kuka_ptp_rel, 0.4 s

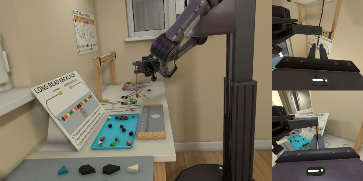R joints -25 48 -17 104 -3 33 -150, 442 -176 208, 71 71 0, 71 -71 -1, 4. L joints 45 18 -111 96 53 -19 41, 442 -169 262, 71 -70 0, 70 71 0, 12. Torso joints 836. Base. Camera 305 1141 417, 11 -96 -24, -99 -9 -8

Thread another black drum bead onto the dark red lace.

R: PTP_REL {A1 -0.09, A2 0.11, A3 0.15, A4 0.22, A5 0.01, A6 -0.13, A7 0.13}
R: GRIP(0.0)
L: PTP_REL {A1 -2.44, A2 3.40, A3 -0.38, A4 6.92, A5 4.28, A6 -6.21, A7 -1.46}
L: GRIP(26.4)
SET_torso({t1 -1.4})
